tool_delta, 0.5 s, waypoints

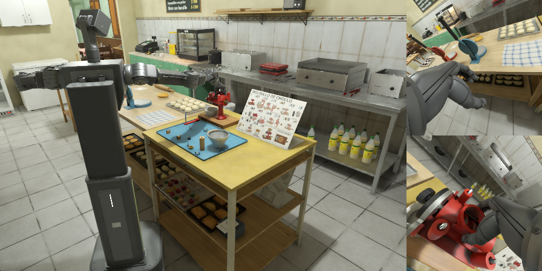R 103 567 1903, 1 100 -1, 77 0 64, 52, tips 13 8 104, 20 72 105, 5 72 105, -8 36 47, -19 35 43. L -814 478 1853, 26 96 -5, -21 1 -98, 46, tips 13 -10 105, 20 -69 106, 5 -69 105, -8 -34 55, -18 -33 50. Base. Camera 765, -1 42 91, 100 3 0

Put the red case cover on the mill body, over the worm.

R501498500500499500486t502539489i499480497m499479495r500500500l501499500 L501499500500500500501t500500500i500500500m500500500r500500499l500500500 B500500501
